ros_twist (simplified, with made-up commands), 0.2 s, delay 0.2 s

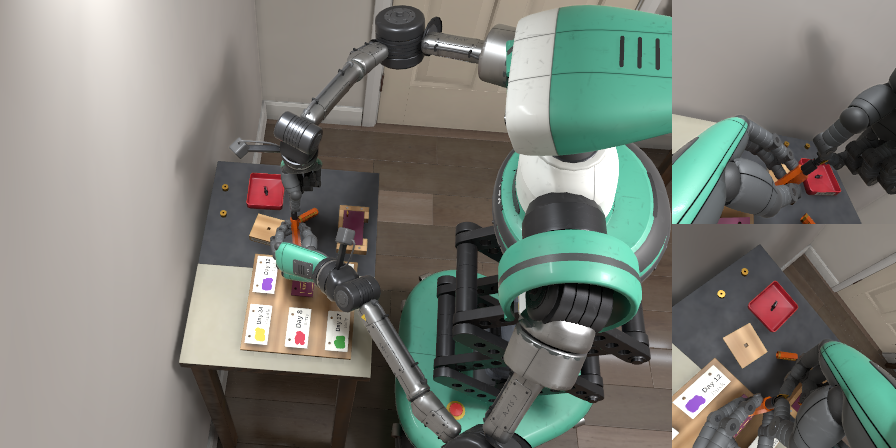R 498 -27 851, -14 48 -87, 17 -85 -50, 0, tips 18 36 106, 19 53 109, 6 45 63, -10 42 56, -22 42 51. L 498 1 821, 15 -87 -46, -98 -18 0, 10, tips 15 -32 126, 24 -57 126, 5 -56 126, -10 -43 57, -21 -39 54. Base. Camera 381 687 1988, 3 -52 -85, -99 -11 4

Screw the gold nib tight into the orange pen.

right_twist: {linear: {x: 0.000, y: 0.001, z: 0.002}, angular: {x: 0.00, y: 0.00, z: 0.00}}
right_gripper: {position: 0.000}
right_thumb: {thumb_x: 0.000, thumb_y: 0.000, thumb_z: 0.000}
right_index: {index_x: 0.000, index_y: 0.000, index_z: 0.000}
right_middle: {middle_x: 0.000, middle_y: 0.000, middle_z: 0.000}
right_ring: {ring_x: 0.000, ring_y: 0.000, ring_z: 0.000}
right_little: {little_x: 0.000, little_y: 0.000, little_z: 0.000}
left_twist: {linear: {x: 0.000, y: 0.000, z: 0.000}, angular: {x: 0.00, y: 0.00, z: 0.00}}
left_gripper: {position: 0.000}
left_thumb: {thumb_x: 0.000, thumb_y: 0.000, thumb_z: 0.000}
left_index: {index_x: 0.000, index_y: 0.000, index_z: 0.000}
left_middle: {middle_x: 0.000, middle_y: 0.000, middle_z: 0.000}
left_ring: {ring_x: 0.000, ring_y: 0.000, ring_z: 0.000}
left_little: {little_x: 0.000, little_y: 0.000, little_z: 0.000}
cmd_vel: {linear: {x: 0.000, y: 0.000}, angular: {z: 0.00}}
